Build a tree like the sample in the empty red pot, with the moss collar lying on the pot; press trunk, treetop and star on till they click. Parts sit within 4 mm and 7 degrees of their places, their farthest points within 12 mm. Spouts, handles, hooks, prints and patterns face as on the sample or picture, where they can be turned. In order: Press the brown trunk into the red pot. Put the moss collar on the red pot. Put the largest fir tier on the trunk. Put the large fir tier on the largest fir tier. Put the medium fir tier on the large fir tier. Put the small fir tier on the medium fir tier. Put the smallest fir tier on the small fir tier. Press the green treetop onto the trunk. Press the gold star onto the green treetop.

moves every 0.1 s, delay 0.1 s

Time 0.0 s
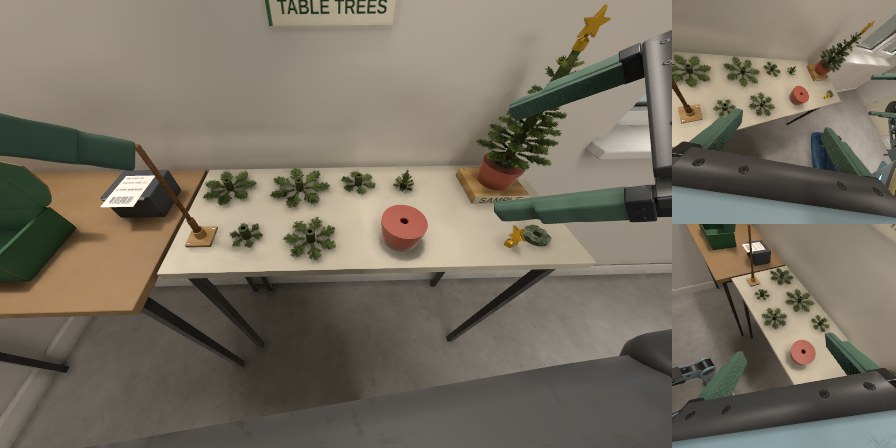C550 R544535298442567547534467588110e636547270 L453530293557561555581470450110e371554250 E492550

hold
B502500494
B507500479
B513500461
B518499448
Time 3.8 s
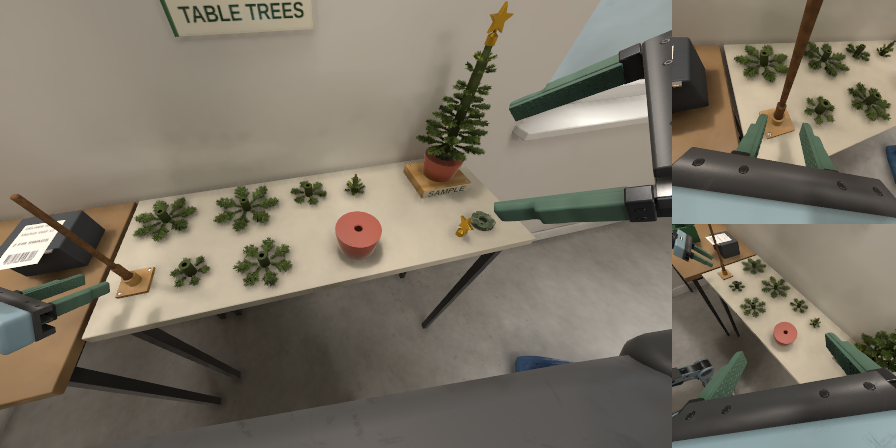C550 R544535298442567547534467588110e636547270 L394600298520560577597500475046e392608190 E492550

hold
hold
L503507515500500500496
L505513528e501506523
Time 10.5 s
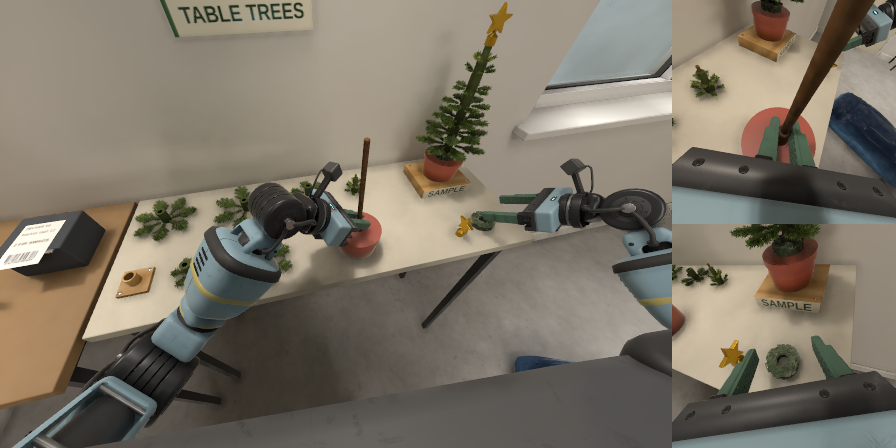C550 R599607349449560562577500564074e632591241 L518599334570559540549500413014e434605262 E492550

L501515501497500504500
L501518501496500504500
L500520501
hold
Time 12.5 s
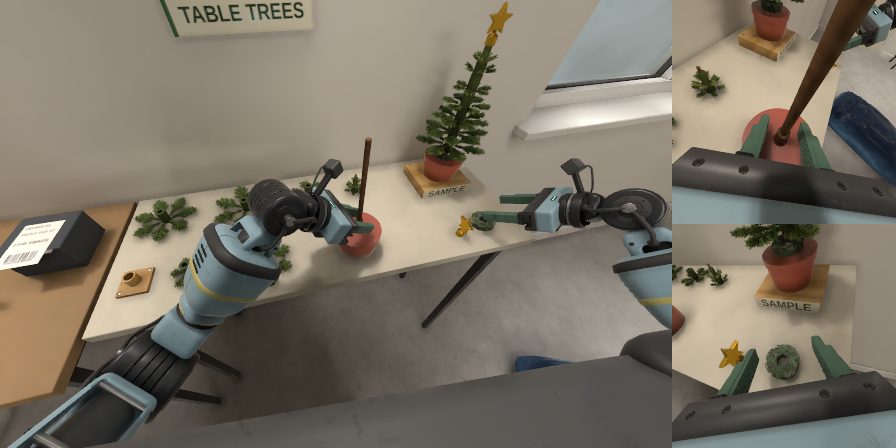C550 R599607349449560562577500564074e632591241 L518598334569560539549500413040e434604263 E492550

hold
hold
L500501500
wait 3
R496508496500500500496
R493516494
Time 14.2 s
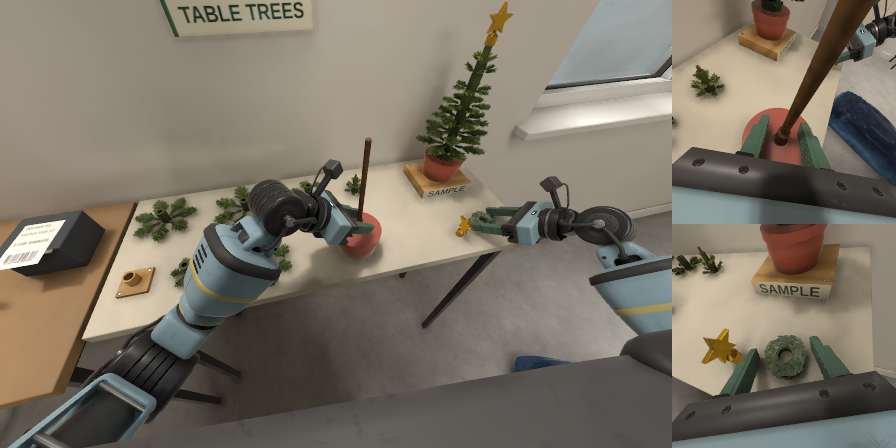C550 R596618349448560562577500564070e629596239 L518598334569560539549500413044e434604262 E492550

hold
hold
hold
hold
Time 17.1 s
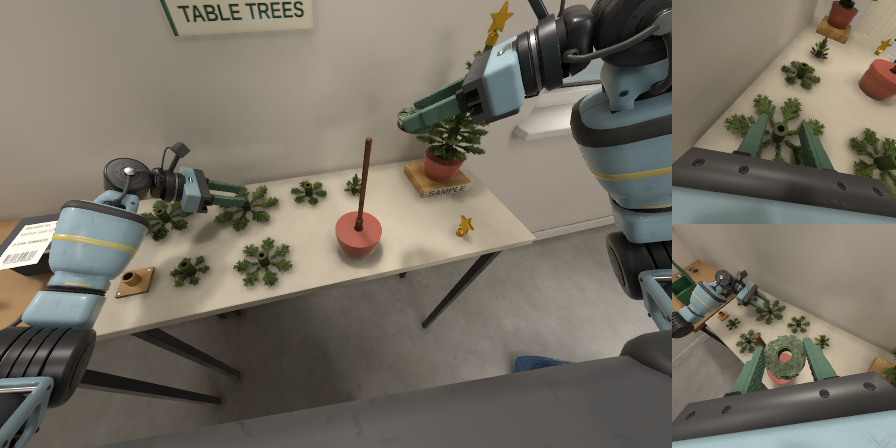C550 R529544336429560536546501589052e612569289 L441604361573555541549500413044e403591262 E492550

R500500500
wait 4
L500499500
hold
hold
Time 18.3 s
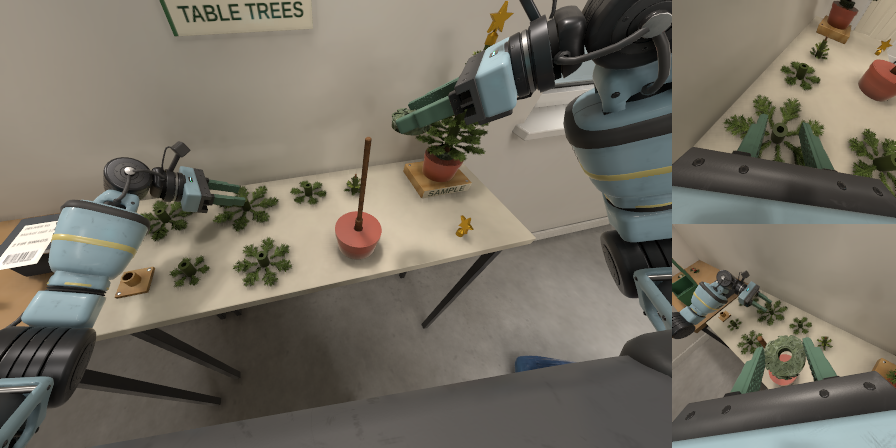C550 R525544335429560536546501589052e609569290 L441604361572555541549500413044e403591262 E492550

R469503493
R471503493
R478502494
R488504497
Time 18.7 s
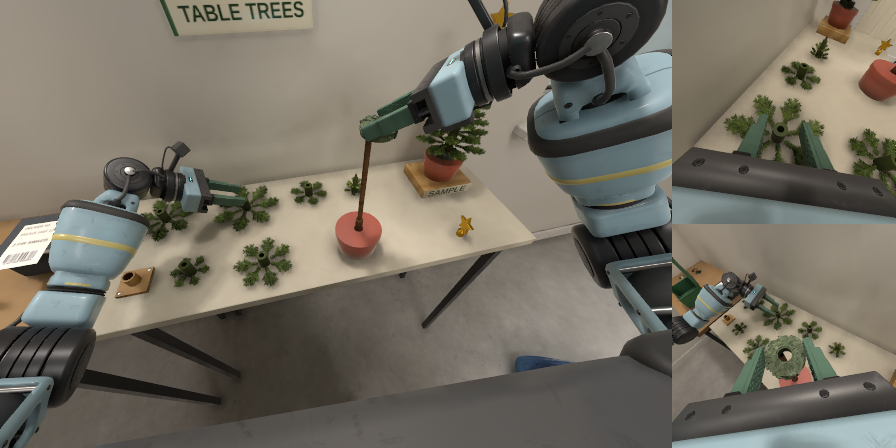C550 R514545332429560536546501589052e602569295 L441604361572555541549500413044e403591262 E492550

R496509499
R499518500
R500528500
R500540500e507527483
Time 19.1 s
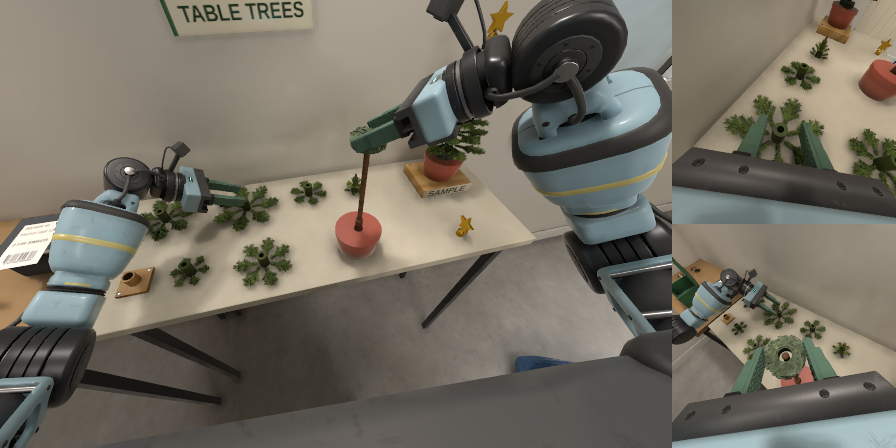C550 R512553332429560536546501589052e603574292 L441604361572555541549500413044e403591263 E492550

R500549501
R500553501
R501552500
R501551500
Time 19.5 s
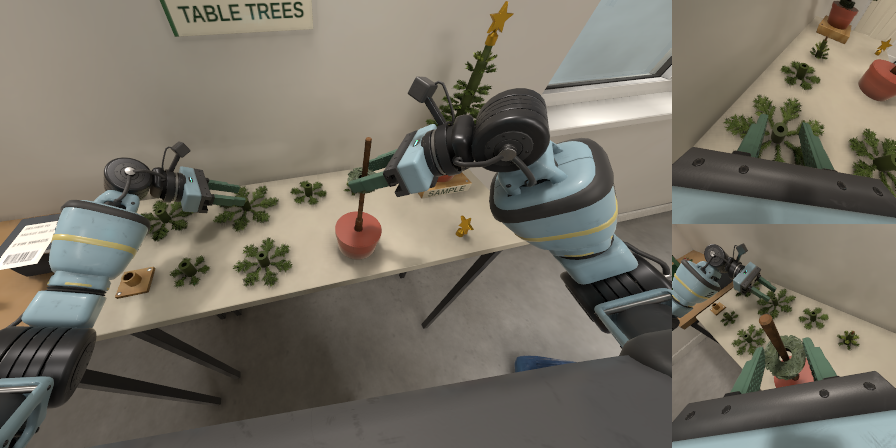C550 R512575332429560536546501589052e607586282 L441604361572555541549500413044e403591262 E492550

R500548500
R500539500
R500528500
R500519501
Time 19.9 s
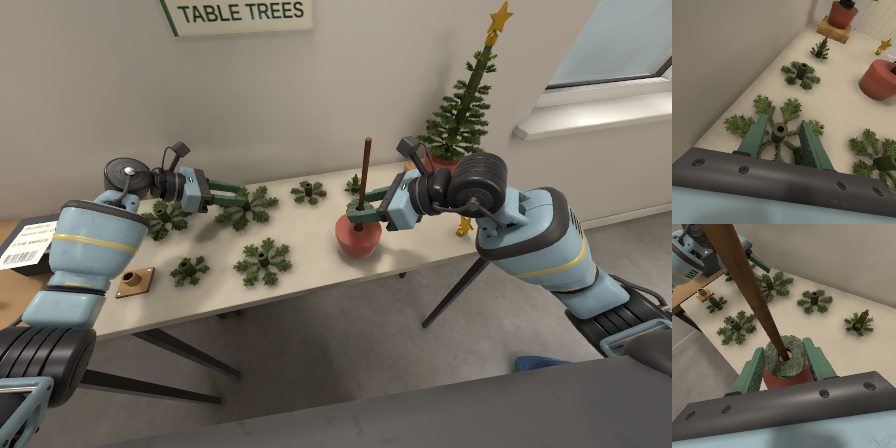C550 R512592332429560536546501589052e609594274 L441604361572555541549500413044e403591263 E492550

R500515501
R500517500
R500520500
R500516500
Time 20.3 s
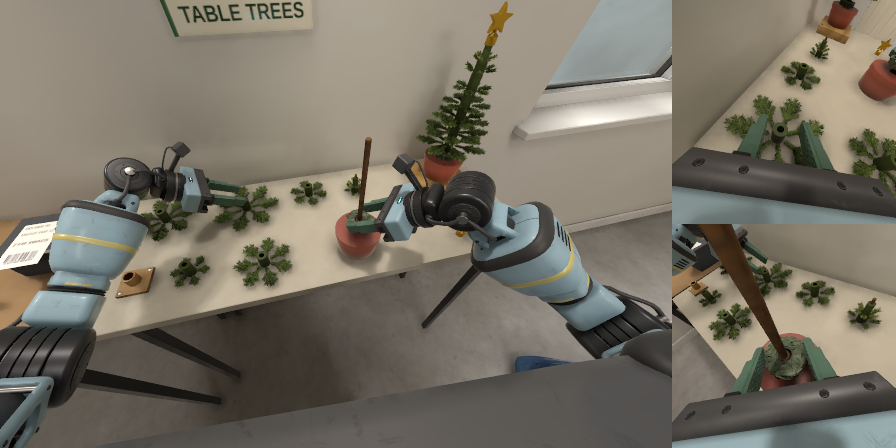C550 R512600332429560536546501589052e610596271 L441604361572555541549500413044e403591263 E492550

R500510500
hold
hold
hold
R500503500500500499515
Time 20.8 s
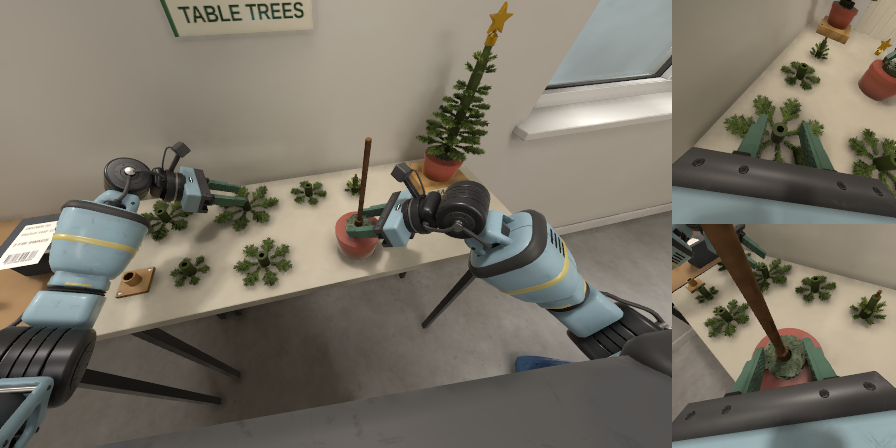C550 R512602332428559537546500589051e610597270 L441604361572555541549500413044e403591263 E492550

hold
hold
hold
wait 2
L502506502500500500496
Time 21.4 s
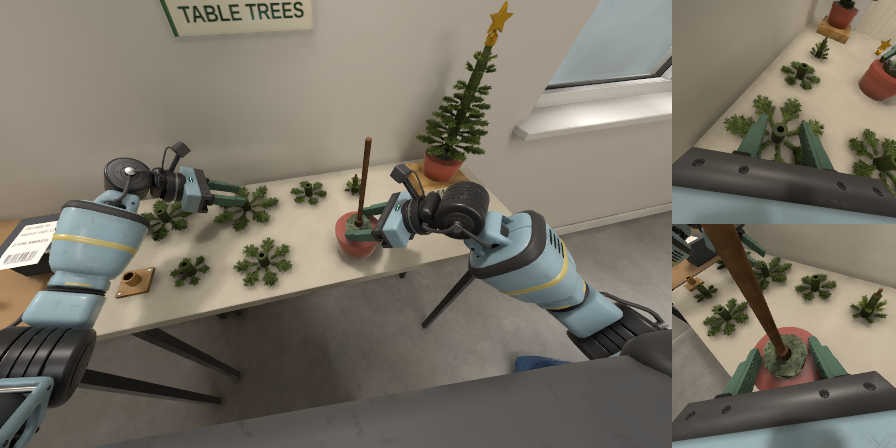C550 R512602332429560537546500589066e610597270 L441604361572555541549500413044e403591263 E492550

L503513504500501500500
L504517504
L504515503
L503510501
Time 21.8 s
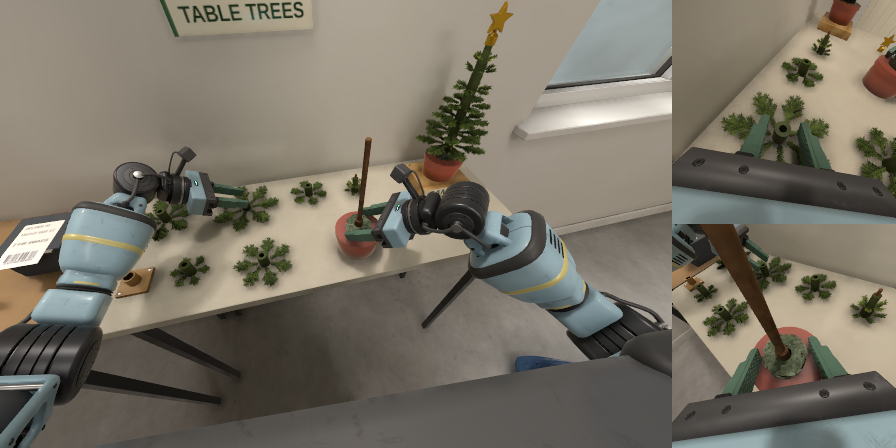C550 R512602332429560537546500589066e610597270 L442610363573555540549500413040e405592263 E492550

hold
hold
hold
L500500500500500500477
hold
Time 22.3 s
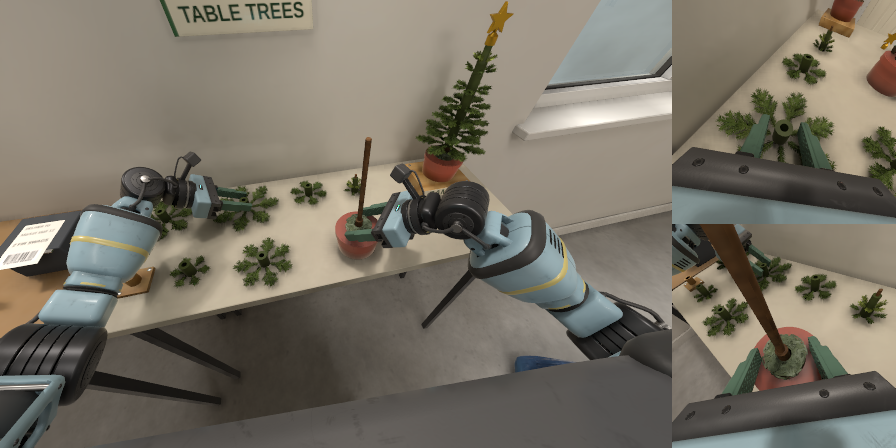C550 R512602332429560537546500589066e610597270 L443611363573555540549500413032e406592263 E492550

hold
hold
hold
hold
R505497498499501500500 L501494499
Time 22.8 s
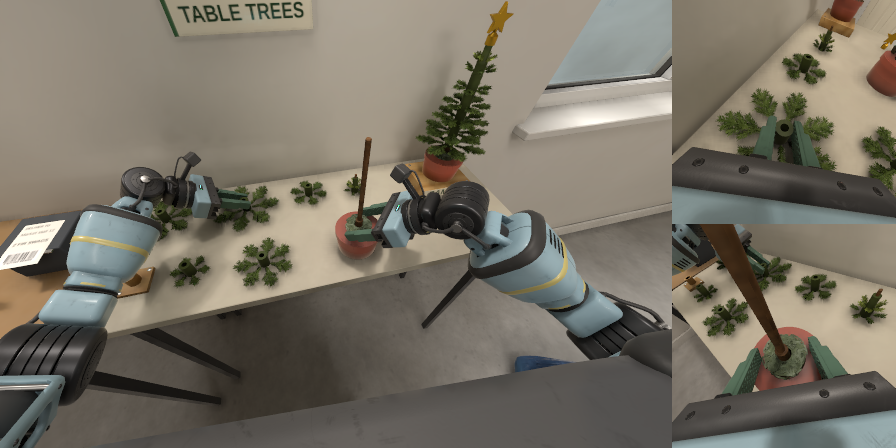C550 R512602332429560537546500589066e610597270 L443611363573555540549500413022e406592263 E492550

R514489495498501500500 L504483497
R526482495497503500500 L511471492e497501497
R538478499494505500500 L520462486e497502496
R546480503493506500500 L525458482e497500497
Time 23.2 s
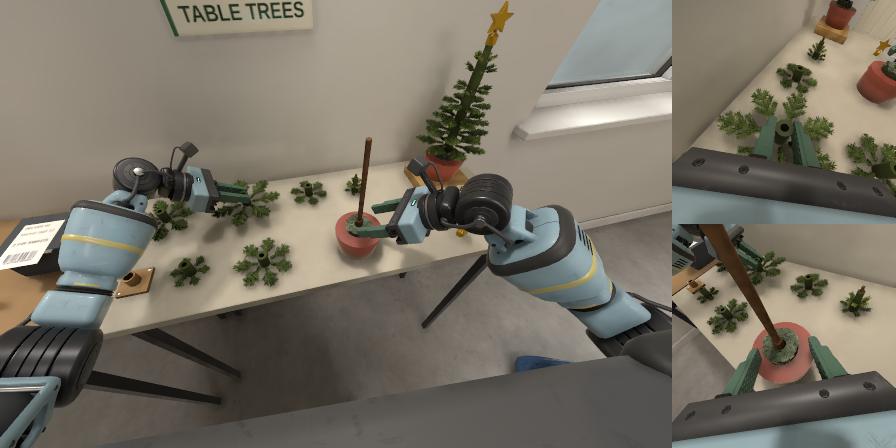C550 R523596331430562537550505586066e618592268 L448600359573556541549500413022e404592262 E492550

R551485508495505500500 L527456482e498497500
R553492510498504501500 L529457482
R554497512501502501500 L529457483
R553501512504501501500 L529456483
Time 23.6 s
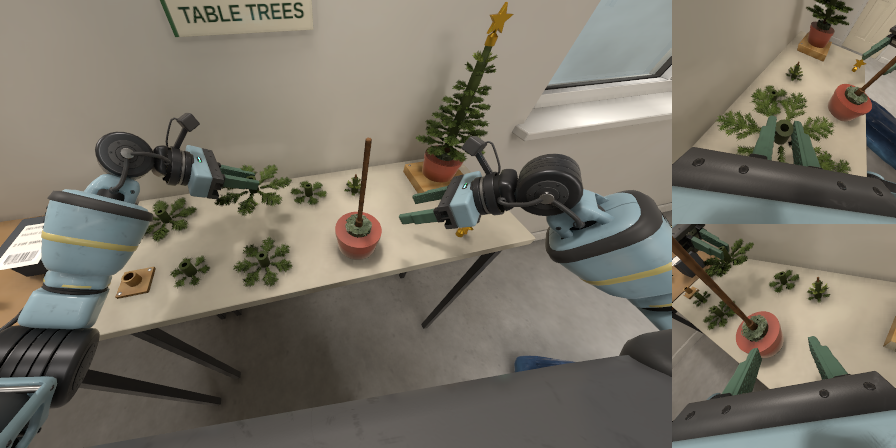C550 R546592335432563538555509583066e631582259 L460582351572556541549500413022e404590264 E492550

R550505512506499501500 L529456484
R542506510507498500500 L529456485
R530504508506499500500 L529456486
R517501504504499500500 L530457487e515482520
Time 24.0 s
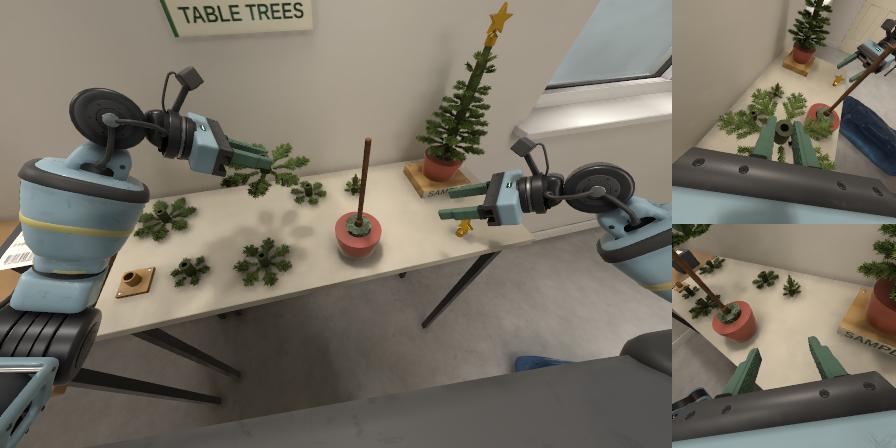C550 R564593339431558543554502584066e638577249 L472563345572556541549500413022e406584270 E492550

R507500502 L530456488e518480521
L530457488
R500501500 L530460489
L528469491
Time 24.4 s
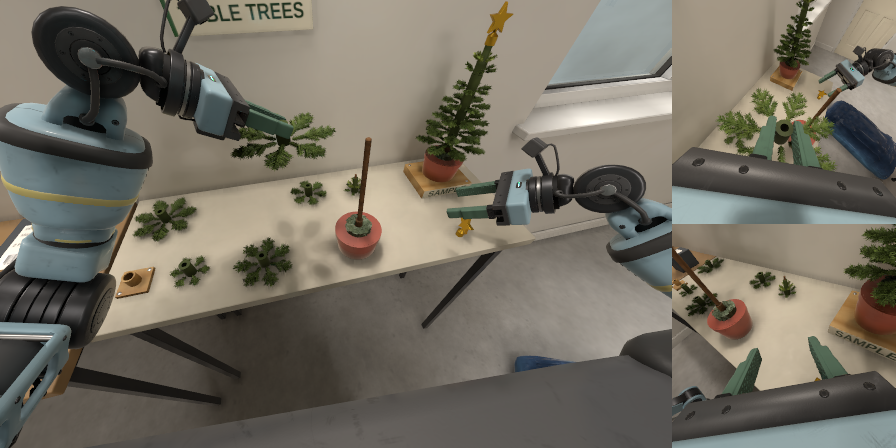C550 R566593340431558543553500585066e639577249 L485544339572556540549500413022e414574279 E492550

L522480493
L514491496
L506497498500501499500
hold
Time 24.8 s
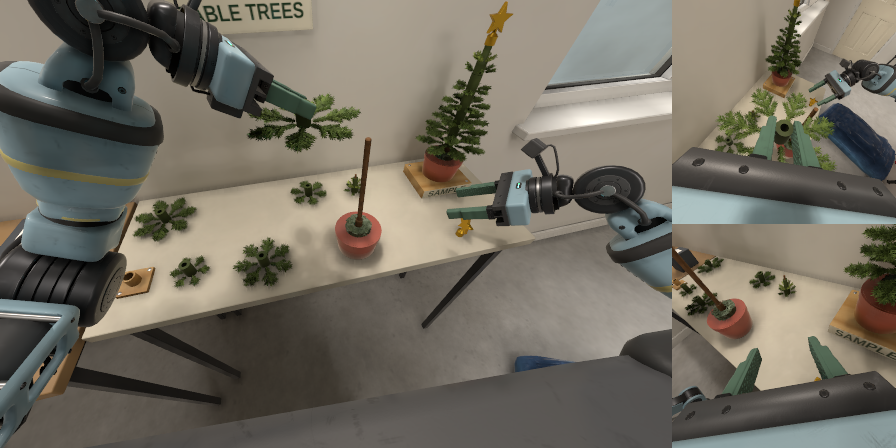C550 R566594340431558543553500585066e638577249 L492539337573556540548500412022e418570282 E492550

hold
hold
L512501498
L526501496
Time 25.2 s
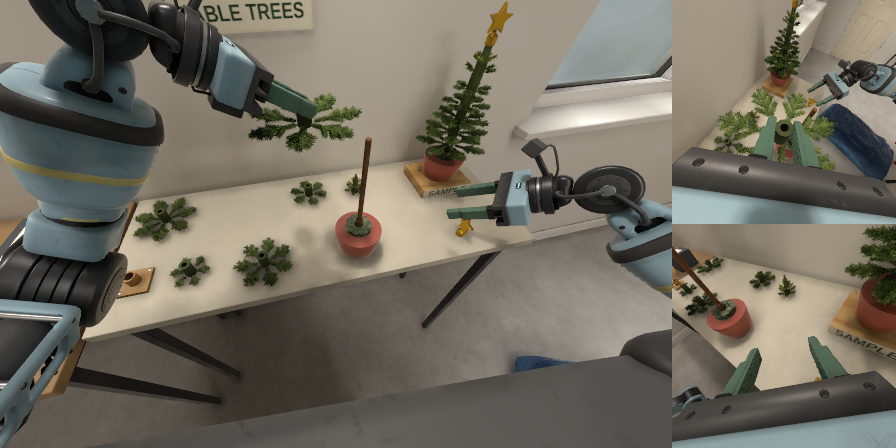C550 R566593340431558543553500585066e639577249 L494539337573556540548499412022e419570282 E492550

L540502493
L547503492e529499507
L543502492e528499506
L532501494e521499504
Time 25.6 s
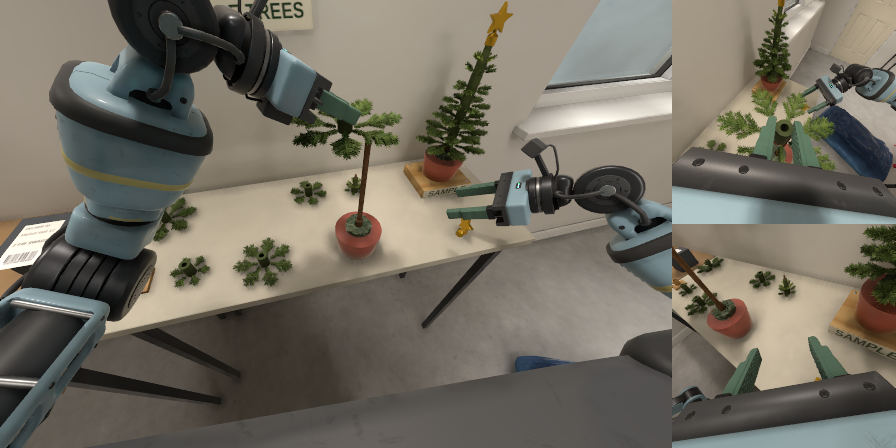C550 R566593340431558543553500585066e638577249 L512540334573556540548500412022e430569285 E492550

L517502497
L506503499
L501504500
L500506500
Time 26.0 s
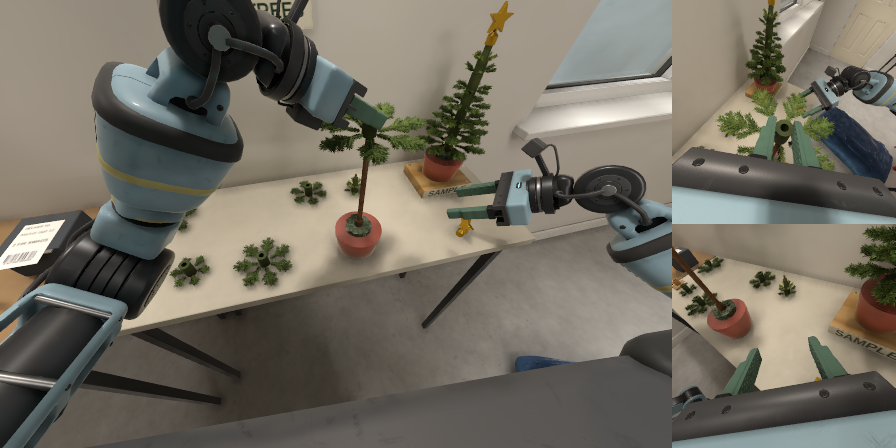C550 R566593339431558543553500585066e639577249 L517541333573556540548500412022e433569285 E492550

L499508500
L499510500
L500517500
L500523500
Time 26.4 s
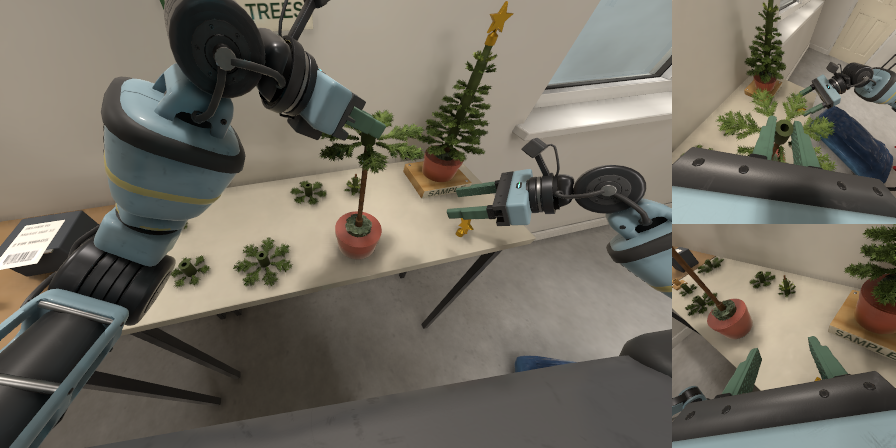C550 R566593340431558543553500585066e639577249 L517546333573556540548500412022e432573284 E492550

L500534500
L500543500
L500548500
L499548500
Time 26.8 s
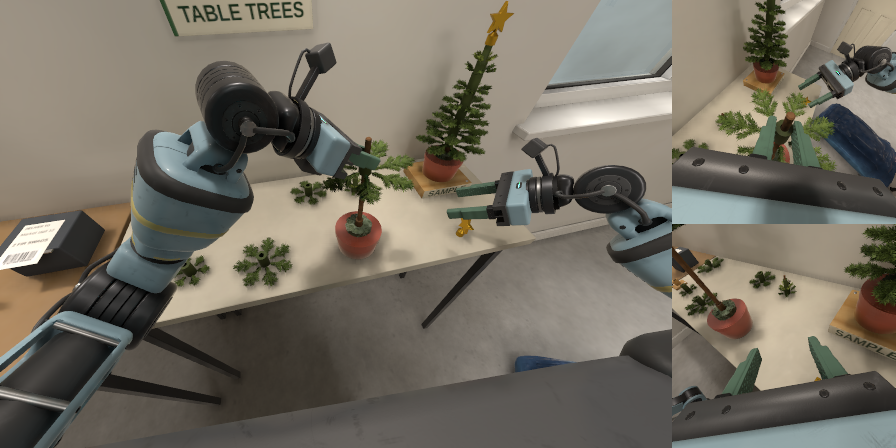C550 R566593339431558543553500585066e639577249 L517563333573556540548500412022e428584278 E492550

L500548500e496530479
L500546499
L500541499
L500533500
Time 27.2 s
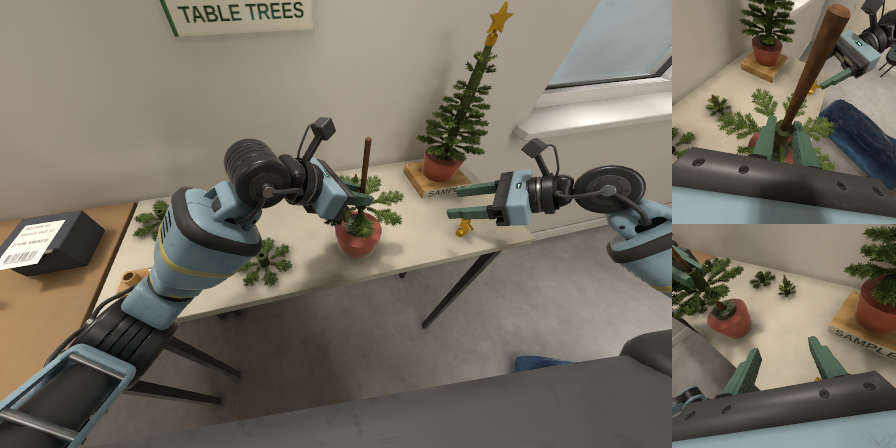C550 R566593340431558543553500585066e639577249 L516583333573556540548500412022e427596269 E492550

L500522500
L500512500
hold
L500502500
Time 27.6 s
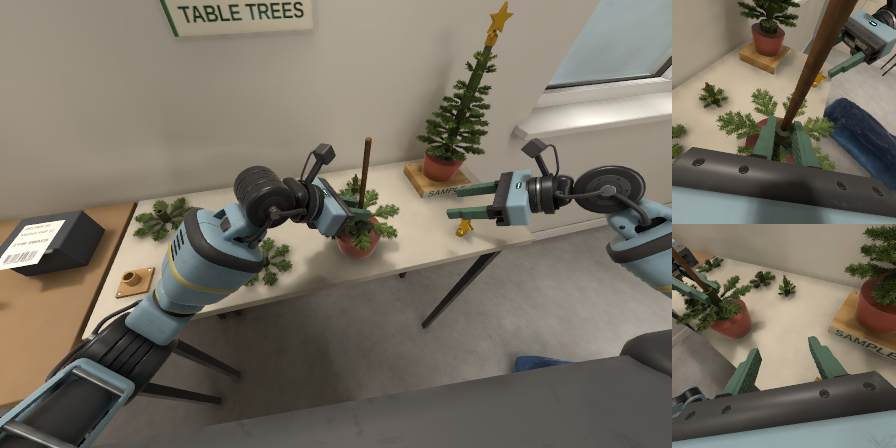C550 R566593340431558543553500585066e639577249 L516589333573555540548500412022e426598267 E492550

hold
hold
L500502500500500501518
hold
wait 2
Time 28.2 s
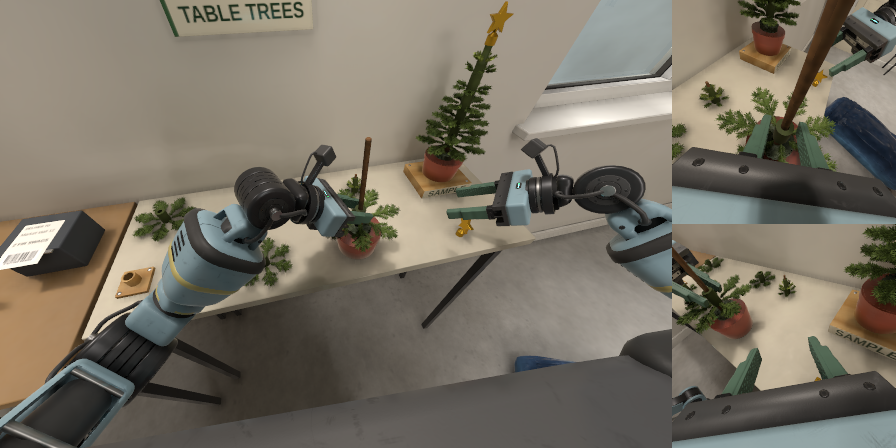C550 R566593340431558543553500585066e639577249 L516590333572556541548501413040e426598267 E492550

hold
hold
L490494495499499500504
L478488491499499501500
L463486492499498502500
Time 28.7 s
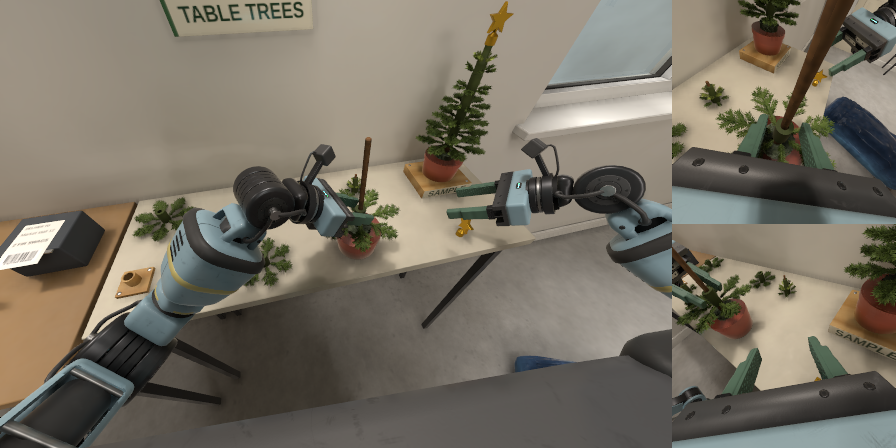C550 R566593340431558543553500585066e638577248 L513588332572556541549500413044e422598266 E492550

L452488495498496503500
L445492500497494503500
L444496504498494503500
L444500507498494503500
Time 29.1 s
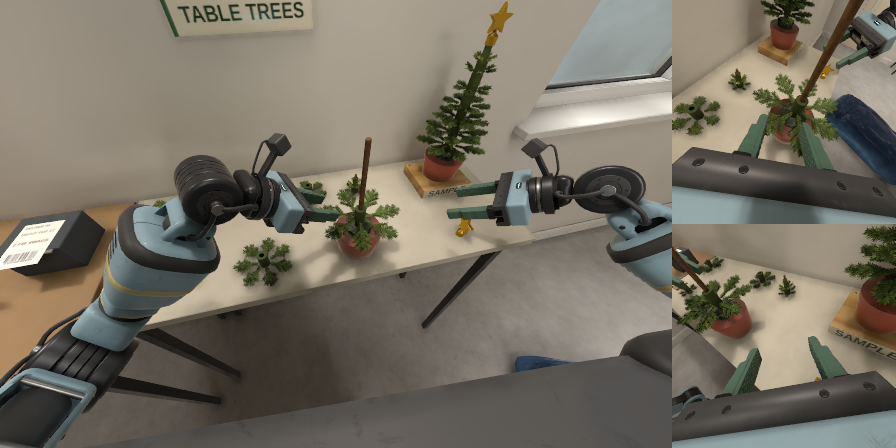C550 R566593340431558543553500585066e639577249 L492583330567560544555500416044e408595262 E492550

L444502509498494503500
L445504510498493502500e474497482
L445506510499492501500
L445508510499492501500
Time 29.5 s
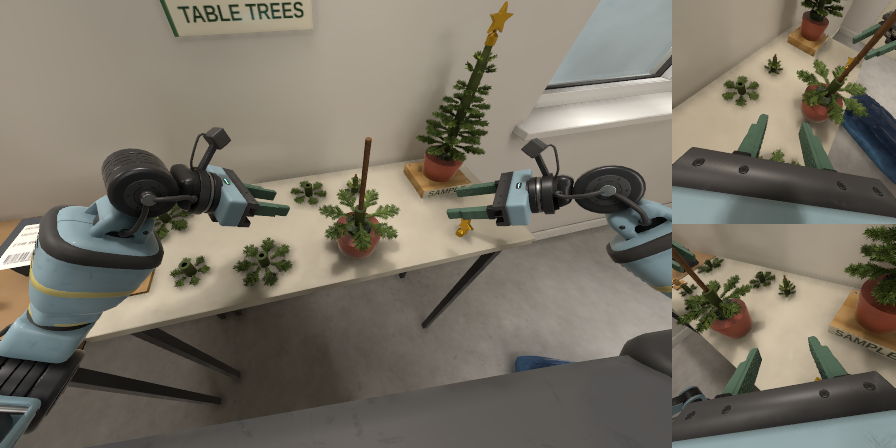C550 R566594340431558543553500585066e639577249 L465585335559563549564500423044e395593254 E492550

L444508511499491501500
L445509512500491500500
L445510512501491500500
L446511512501491500500
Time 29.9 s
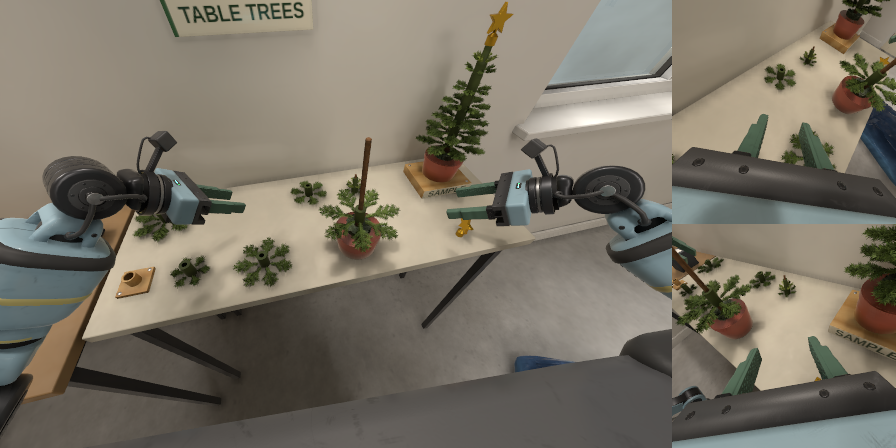C550 R566594340431558543553500585066e639577249 L444588339553564556572499431044e386591245 E492550

L446511512501490500500
L446513512501490499500
L446514512502490499500e493501486
L446515513503490499500e495502488
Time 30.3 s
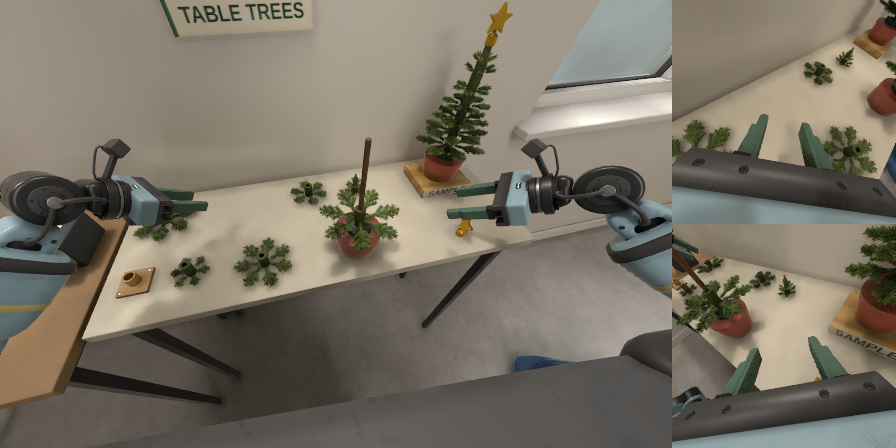C550 R566594340431558543553500585066e638577249 L420593344546562564582499442044e381590238 E492550

L447516513503490499500e496502491
L449517513503490499500e498502493
L454518512503491499500
L466516510503493499500
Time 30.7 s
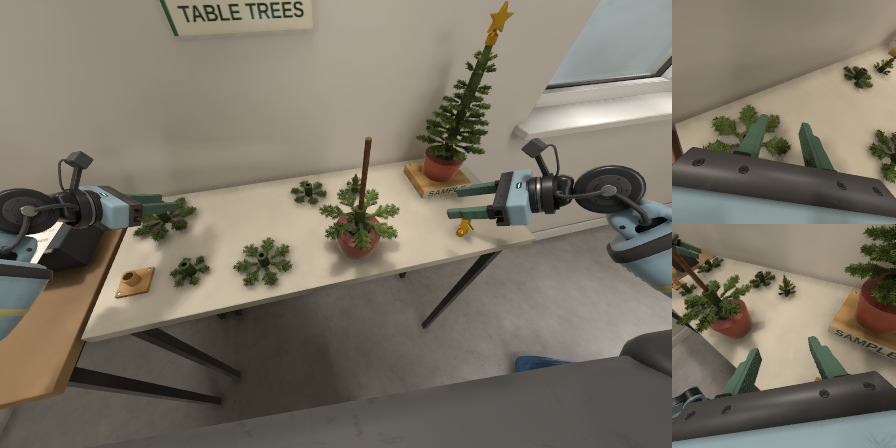C550 R566593340431558543553500585066e639577249 L398600350537558573589500455044e380591235 E492550

L479513507502495499500
L490507504
hold
hold
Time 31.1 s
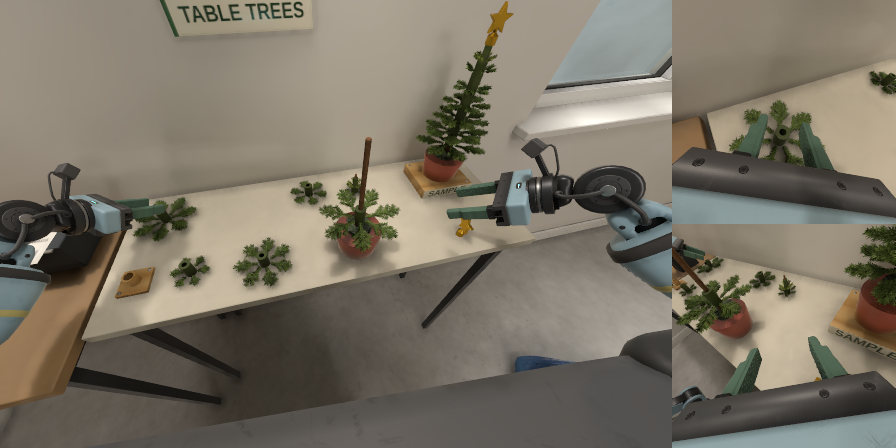C550 R566593340431558543553500585066e639577249 L390605352534556576592500460044e381592235 E492550

hold
L502503498500499500496
L503507498
L503512500
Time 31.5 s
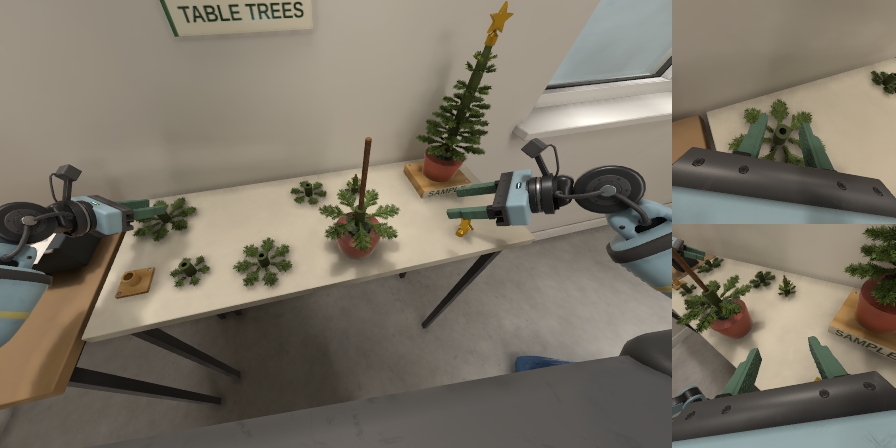C550 R566593340431558543553500585066e639577249 L390606352533556576592500461040e381592234 E492550

L503514503
L502513504
L501509503
L501505501
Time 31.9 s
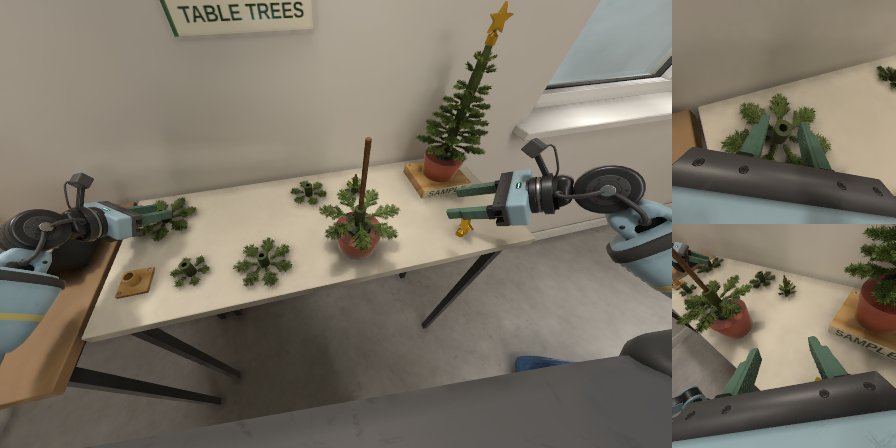C550 R566593340431558543553500585066e639577248 L391611353533556576592500461040e383594235 E492550

hold
hold
hold
L500500500500500500477
hold
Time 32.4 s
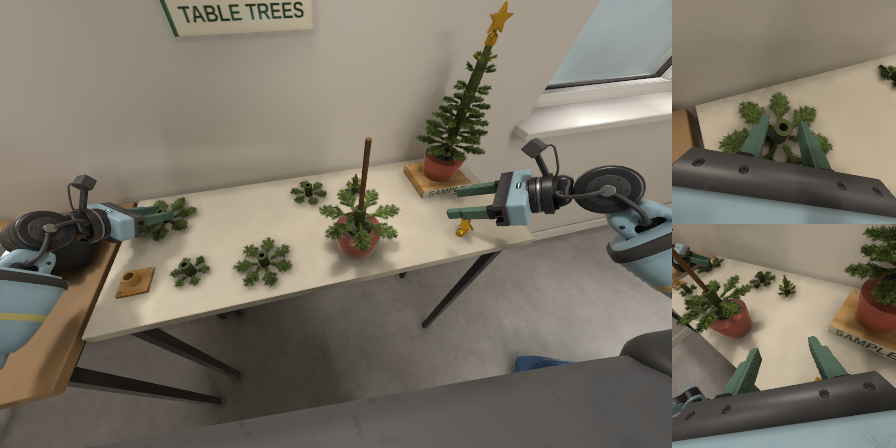C550 R566593340431558543553500585066e639577249 L391612353533556576592500461038e383594235 E492550

hold
hold
L502495500
L507486499500501500500
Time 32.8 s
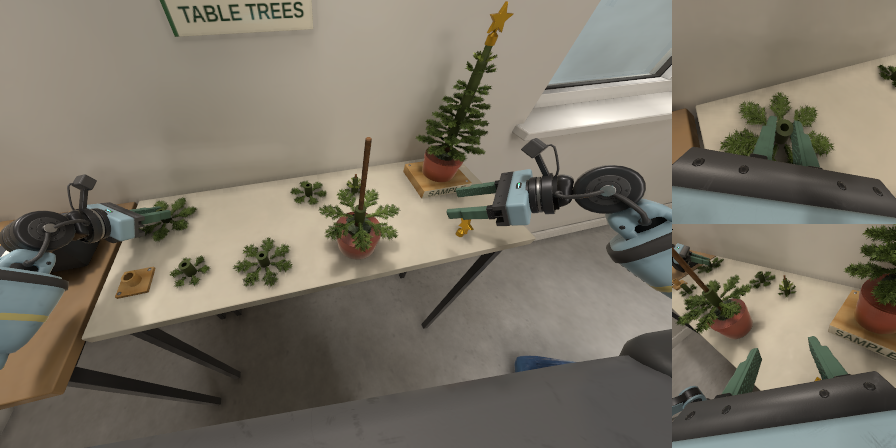C550 R566593340431558543553500585066e639577249 L392611353533556576592500461021e383594235 E492550

L518476499501503500500
L532471498500505500500
L542469497500506500500
L545468497500507500500
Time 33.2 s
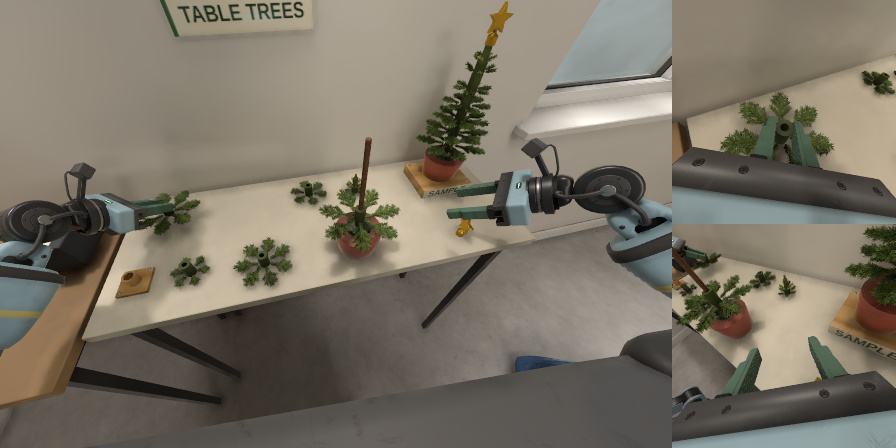C550 R566593340431558543553500585066e639577249 L404599352537556574589500455021e382592237 E492550

L547469497500508500500e507498515
L547469497500508500500
L547469497500507499500
L547469497500508499500
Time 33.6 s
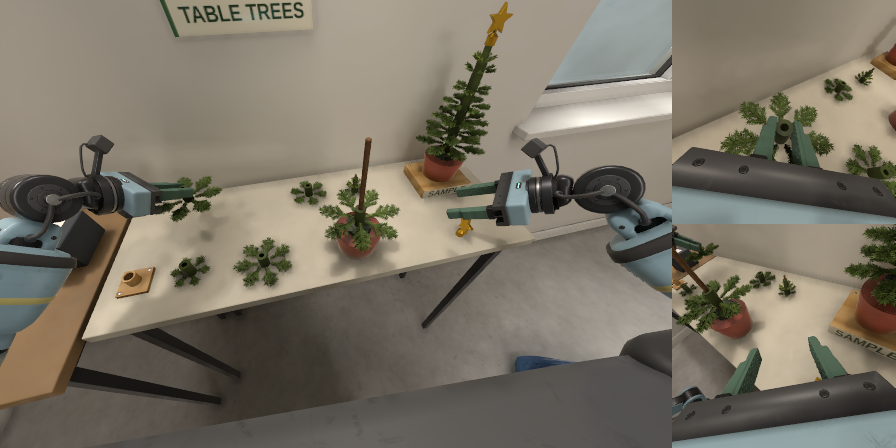C550 R566594340431558543553500585066e639577249 L422588351544556570584500446021e385591245 E492550

L547469497500508500500
L546469497500508500500
L546469497500508500500
L547469497500509500500
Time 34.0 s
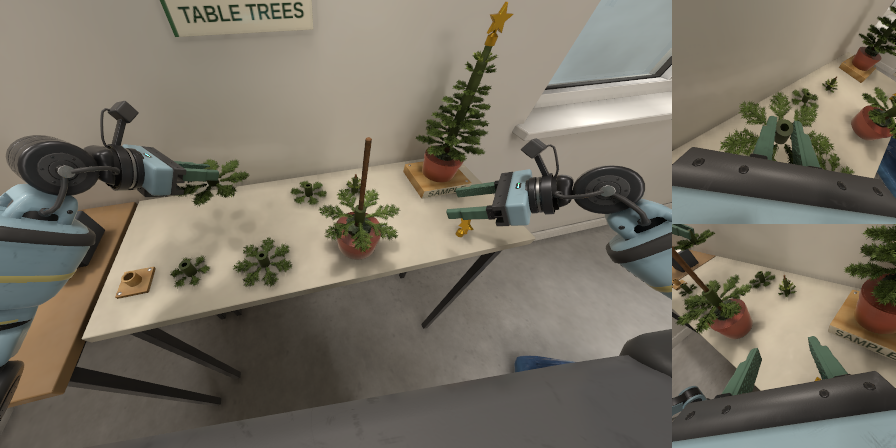C550 R566594340431558543553500585066e639577249 L445572349553556564577500436021e390587256 E492550

L546468497500509500500
L546468497500508499500
L546469497500508499500e525486529
L546469497500509500500
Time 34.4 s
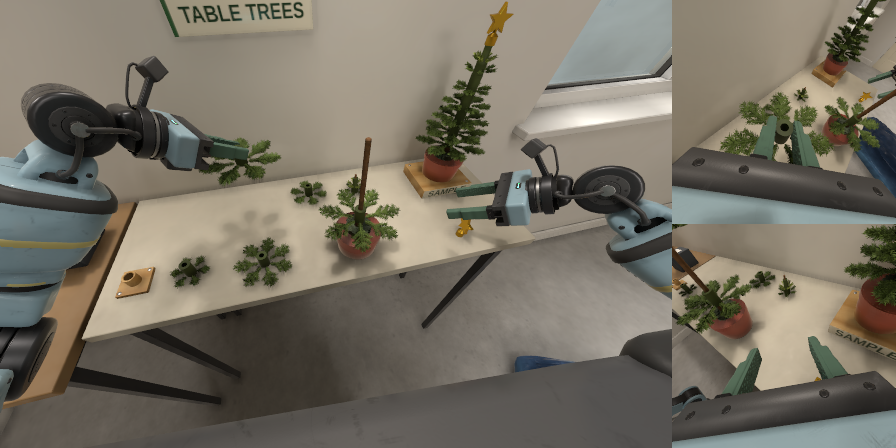C550 R566594340431558543553500585066e639577249 L462560348560556557569500428021e400580268 E492550

L546469497500509500500
L546468497501509500500
L546470496501509499500
L545472496500509499500
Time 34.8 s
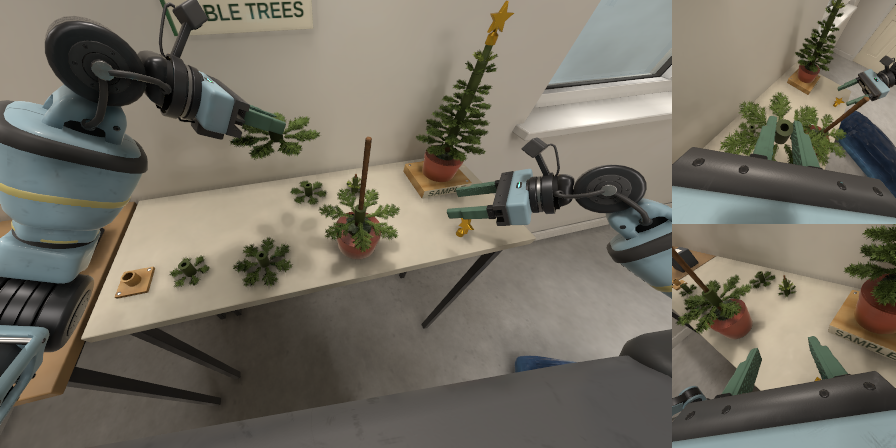C550 R566593339431558543553500585066e639577249 L482547346567556549559501419021e411570279 E492550

L538479496500508500500
L528487496500505500500
L517494497500503500500
L507498498
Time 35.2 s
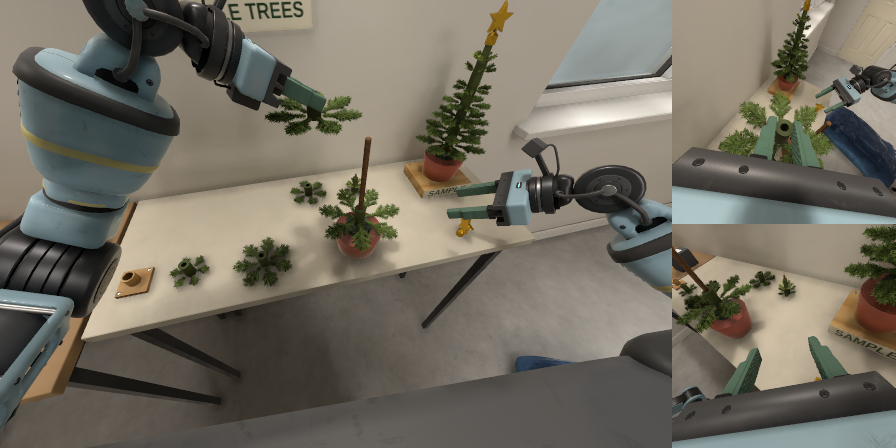C550 R566593339431558543553500585066e638577249 L497539344572556542550500414021e420564284 E492550

hold
hold
hold
L509501494
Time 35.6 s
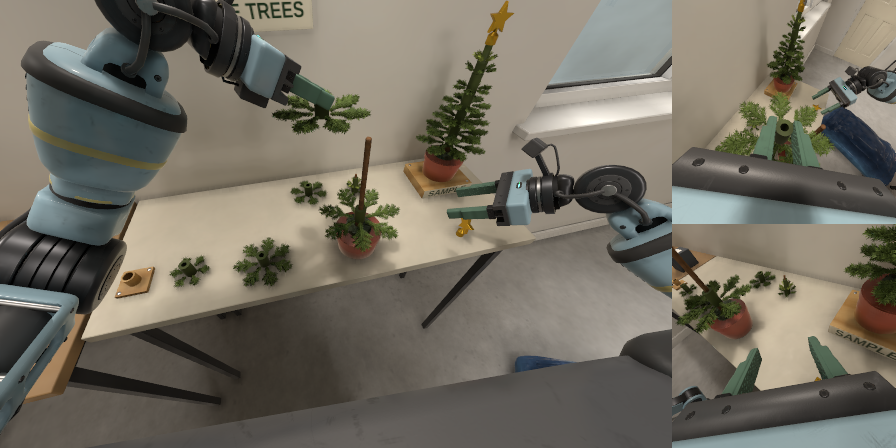C550 R566593339431558543553500585066e639577249 L498539344572556541550500413021e420564284 E492550

L519501488
L530502481e516506502
L535502478
L532502480
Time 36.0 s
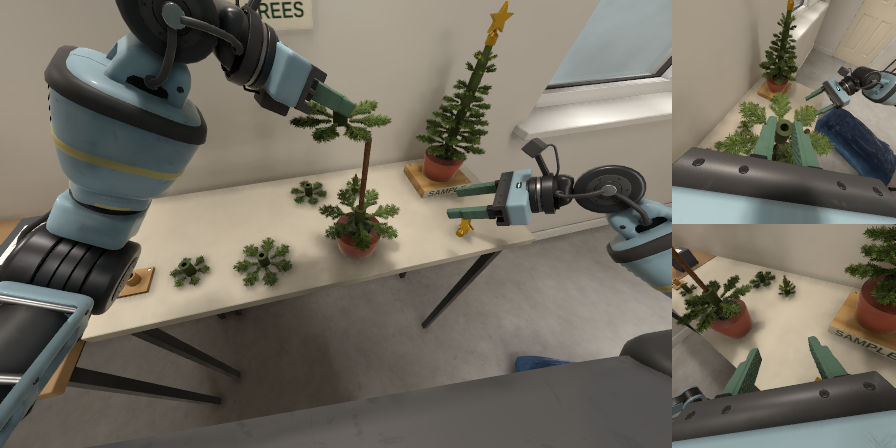C550 R566593340431558543553500585066e639577249 L510540337572556541550500413021e426566285 E492550

L523502485
L513502491500500499500
L505503496
L500504500
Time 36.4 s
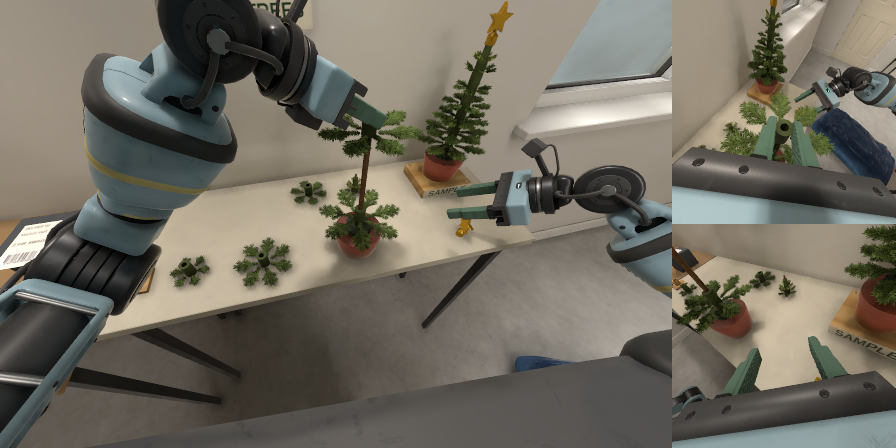C550 R566593340431558543553500585066e639577249 L516541333572556541550500413021e429567285 E492550

L499506501
L500507500
L500510499
L500517500
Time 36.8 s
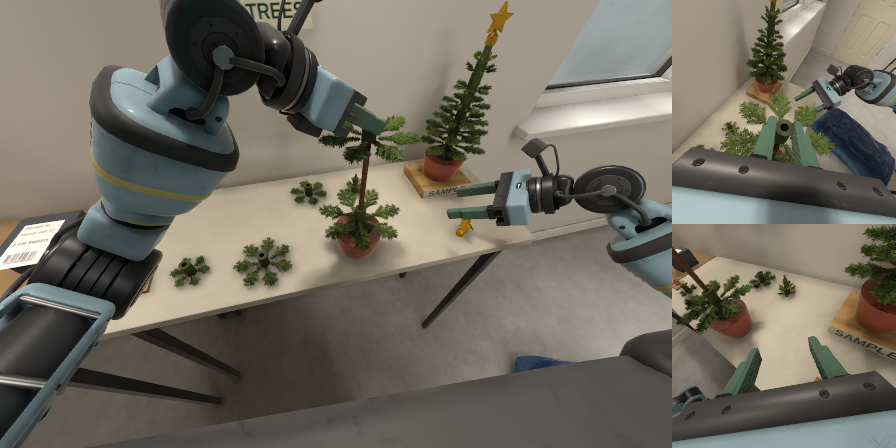C550 R566593340431558543553500585066e639577249 L516544333572555542550500413021e428569285 E492550

L500525500
L500536500
L500545500
L500550500
